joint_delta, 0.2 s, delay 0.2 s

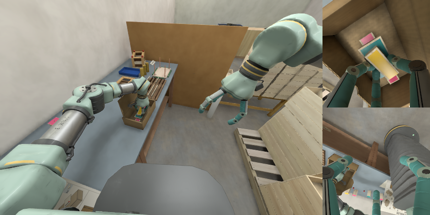R joints 110 53 -86 120 -98 105 49, 400 -189 336, 1 26 -97, -97 22 5, 112, tips 0 -64 147, 55 32 147, -56 33 147. L joints 83 16 -103 55 -122 92 88, 633 169 53, 3 13 -99, 27 95 13, 20, tips 0 36 147, 3 -7 146, -10 -6 143. Torso joints 372. Base. Head 3 45. Camera 108 3 629, 71 4 -71, 5 -100 0

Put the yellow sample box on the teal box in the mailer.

R500500500500500500500501t500500500i500501501m500500500 L501504500504500500501485t500480494i495517493m507510494 B500500500 E499500
